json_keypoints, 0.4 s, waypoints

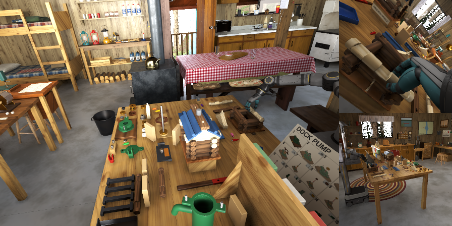R 284 -478 894, -1 3 -100, 100 -1 -1, 22, tips 12 21 104, 17 55 105, 3 56 105. Base. Camera 939 586 1545, -7 -87 -49, -99 12 -6
{"arm": {"points": [285.0, -481.6, 1014.0, 262.7, -477.9, 894.3, 304.5, -478.1, 893.8], "thumb": [12.3, 20.9, 104.4], "index": [16.9, 54.8, 105.4], "middle": [3.2, 55.7, 104.9]}, "base": [0.0, 0.0, 0.000]}

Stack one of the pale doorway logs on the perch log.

{"arm": {"points": [285.0, -481.4, 1006.1, 270.0, -477.7, 886.4, 297.0, -477.9, 886.0], "thumb": [14.6, 40.0, 98.8], "index": [16.7, 41.1, 100.6], "middle": [3.6, 50.9, 103.1]}, "base": [0.1, 0.0, 0.000]}
